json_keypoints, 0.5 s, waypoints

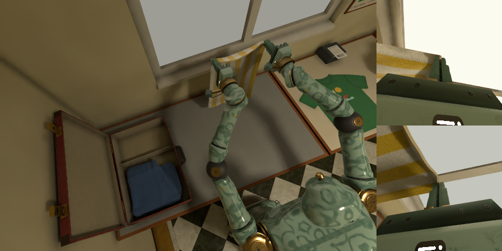R 843 -138 495, 100 1 -2, 2 1 100, 3. L 843 113 489, 100 0 -2, 2 0 100, 3. Base. Camera 324 379 1110, 41 -8 -91, -34 -94 -7
{"right": {"points": [722.8, -139.6, 498.1, 842.5, -138.2, 483.9, 843.1, -138.1, 506.4]}, "left": {"points": [723.2, 113.2, 491.9, 843.4, 112.6, 500.5, 842.9, 112.6, 477.8]}, "base": [0.0, 0.0, 0.000]}

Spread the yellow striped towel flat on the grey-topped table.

{"right": {"points": [722.6, -139.7, 498.3, 842.3, -138.4, 485.6, 842.7, -138.3, 505.6]}, "left": {"points": [723.2, 113.2, 491.8, 843.4, 112.7, 499.3, 842.9, 112.7, 479.3]}, "base": [-0.1, -0.1, 0.000]}
